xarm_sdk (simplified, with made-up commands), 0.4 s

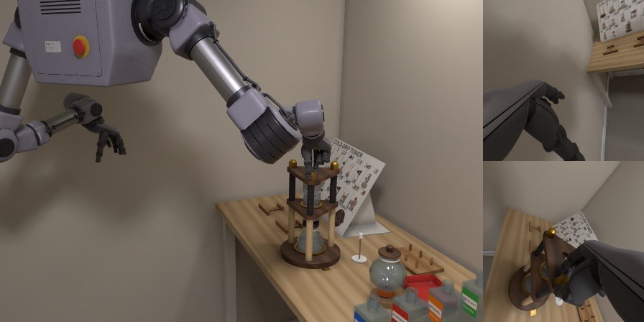R 402 -414 300, 0 -1 -100, 99 15 -1, 17, tips 16 31 124, 22 62 125, 5 64 125, -12 41 58, -27 39 53. L 333 306 291, 0 -1 -100, -100 1 0, 96, tips 15 12 123, 26 -105 124, 5 -106 125, -16 -106 122, -40 -102 103. Base. Camera -827 -835 706, 85 45 -27, 47 -88 -1
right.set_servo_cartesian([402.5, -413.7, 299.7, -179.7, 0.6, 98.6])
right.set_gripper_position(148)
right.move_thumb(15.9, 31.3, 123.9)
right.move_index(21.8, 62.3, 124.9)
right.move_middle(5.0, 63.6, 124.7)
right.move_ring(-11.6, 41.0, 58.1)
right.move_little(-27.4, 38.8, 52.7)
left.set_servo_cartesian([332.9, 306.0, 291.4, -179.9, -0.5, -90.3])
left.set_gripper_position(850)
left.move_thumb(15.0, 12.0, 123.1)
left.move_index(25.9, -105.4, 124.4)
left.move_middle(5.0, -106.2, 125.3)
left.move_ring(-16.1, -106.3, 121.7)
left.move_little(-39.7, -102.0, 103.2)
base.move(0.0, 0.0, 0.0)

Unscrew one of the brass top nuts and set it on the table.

right.set_servo_cartesian([403.2, -416.9, 299.5, -179.5, 0.3, 146.0])
right.set_gripper_position(17)
right.move_thumb(16.0, 57.1, 113.0)
right.move_index(20.8, 51.3, 120.9)
right.move_middle(5.0, 49.6, 118.8)
right.move_ring(-11.5, 42.0, 56.1)
right.move_little(-27.4, 39.9, 50.7)
left.set_servo_cartesian([333.2, 306.2, 291.4, -179.8, -0.4, -90.3])
base.move(0.1, 0.0, 0.0)
